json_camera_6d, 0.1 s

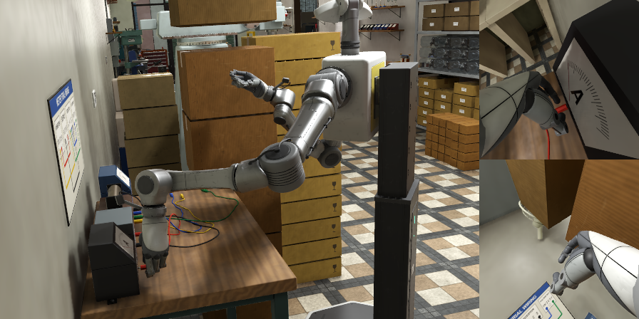R -23 -314 1877, -76 0 -65, -52 -60 60, 12, tips 16 31 122, 18 71 124, 7 47 80, -11 43 71. L -250 292 1318, -21 79 58, -32 -61 72, 12, tips 16 -31 122, 18 -71 124, 7 -47 80, -11 -43 71. Base. Camera 656, -6 -96 -27
{"right": {"position": [-0.023, -0.314, 1.877], "rotation": [0.392, -0.798, -0.457, -0.523, -0.602, 0.603], "gripper": 0.012, "thumb": [0.016, 0.031, 0.122], "index": [0.018, 0.071, 0.124], "middle": [0.007, 0.047, 0.080], "ring": [-0.011, 0.043, 0.071]}, "left": {"position": [-0.250, 0.292, 1.318], "rotation": [-0.922, 0.037, -0.385, -0.325, -0.613, 0.720], "gripper": 0.012, "thumb": [0.016, -0.031, 0.122], "index": [0.018, -0.071, 0.124], "middle": [0.007, -0.047, 0.080], "ring": [-0.011, -0.043, 0.071]}, "base": [0.000, 0.000, 0.000]}

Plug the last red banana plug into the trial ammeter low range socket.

{"right": {"position": [-0.023, -0.314, 1.876], "rotation": [0.393, -0.799, -0.455, -0.523, -0.601, 0.604], "gripper": 0.012, "thumb": [0.017, 0.031, 0.122], "index": [0.018, 0.070, 0.124], "middle": [0.007, 0.047, 0.080], "ring": [-0.011, 0.043, 0.072]}, "left": {"position": [-0.249, 0.293, 1.318], "rotation": [-0.911, -0.016, -0.413, -0.317, -0.614, 0.723], "gripper": 0.012, "thumb": [0.016, -0.031, 0.122], "index": [0.018, -0.071, 0.124], "middle": [0.007, -0.047, 0.080], "ring": [-0.011, -0.043, 0.071]}, "base": [0.000, 0.000, 0.000]}
